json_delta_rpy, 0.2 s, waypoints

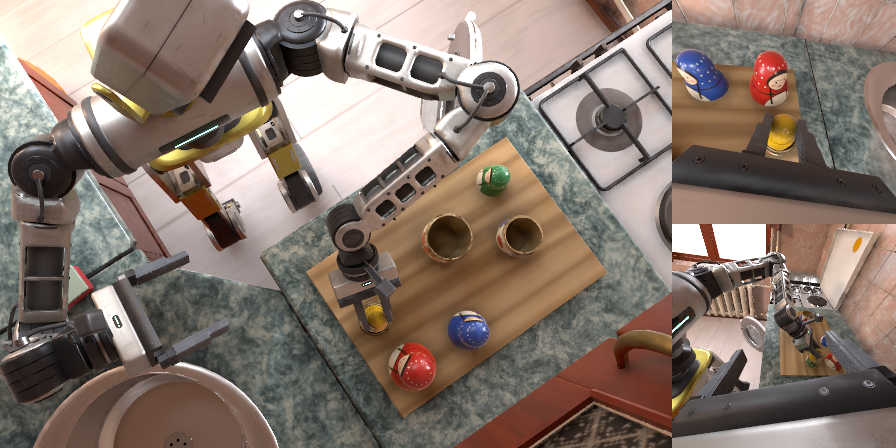R 342 -85 350, -1 93 -37, 93 14 33, 110. L 501 122 105, 74 -10 -66, -13 -99 1, 32. Base. Camera 433 79 1065, -12 6 -99, 47 88 0

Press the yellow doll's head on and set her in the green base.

{"right": {"position": {"x": 0.0, "y": 0.0, "z": 0.2}}, "left": {"position": {"x": -0.4, "y": 0.3, "z": -7.8}, "rotation": {"roll": 0.0, "pitch": 0.0, "yaw": -0.1}, "grip": 0.00}}
